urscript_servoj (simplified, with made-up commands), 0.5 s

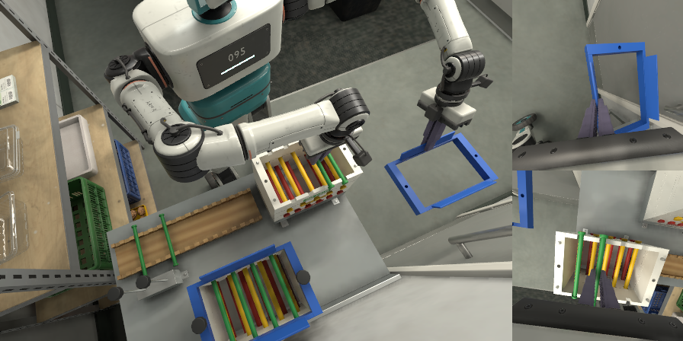R joints 107 1 -96 77 -68 89 -94, 423 61 253, -9 1 -100, -19 -98 1, 10. L joints 113 62 -123 89 -83 59 -78, 567 398 178, 34 -7 -94, 92 -19 34, 5. Torso joints 382. Base. Camera 589 -220 912, -33 18 -93, 56 82 -4
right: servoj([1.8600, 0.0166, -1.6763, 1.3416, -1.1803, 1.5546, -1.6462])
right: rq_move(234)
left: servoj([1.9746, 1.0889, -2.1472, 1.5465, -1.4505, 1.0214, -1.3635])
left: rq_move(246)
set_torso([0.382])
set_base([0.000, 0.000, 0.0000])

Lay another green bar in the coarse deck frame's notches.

right: servoj([1.8506, 0.0270, -1.6762, 1.3537, -1.1867, 1.5389, -1.6453])
right: rq_move(254)
left: servoj([1.9778, 1.0973, -2.1469, 1.5565, -1.4579, 1.0148, -1.3592])
left: rq_move(255)
set_base([0.000, 0.000, -0.0002])
